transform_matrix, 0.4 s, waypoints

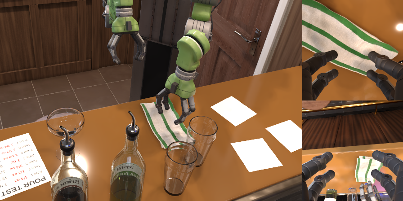R 445 19 1197, 32 28 -91, -65 76 0, 66, tips 18 -41 147, 18 41 147, -18 41 147, -18 -41 147. L 599 247 1140, 10 -8 -99, 35 93 -4, 50, tips 18 33 146, 18 -33 146, -18 -33 146, -18 34 146. Camera 1470 397 1894, -75 -20 -63, -33 94 11
right matrix: -0.687 -0.653 0.320 0.445 -0.591 0.758 0.278 0.019 -0.424 0.002 -0.906 1.197; gripper: 0.066; thumb: 0.018 -0.041 0.147; index: 0.018 0.041 0.147; middle: -0.018 0.041 0.147; ring: -0.018 -0.041 0.147
left matrix: -0.930 0.353 0.101 0.599 0.347 0.935 -0.076 0.247 -0.121 -0.035 -0.992 1.140; gripper: 0.050; thumb: 0.018 0.033 0.146; index: 0.018 -0.033 0.146; middle: -0.018 -0.033 0.146; ring: -0.018 0.034 0.146

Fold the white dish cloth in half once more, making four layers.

right matrix: -0.687 -0.652 0.320 0.445 -0.591 0.758 0.277 0.019 -0.423 0.001 -0.906 1.197; gripper: 0.065; middle: -0.018 0.041 0.146
left matrix: -0.655 0.747 0.118 0.599 0.735 0.665 -0.130 0.213 -0.176 0.001 -0.984 1.135; thumb: 0.018 0.034 0.147; middle: -0.018 -0.034 0.146; ring: -0.018 0.034 0.147
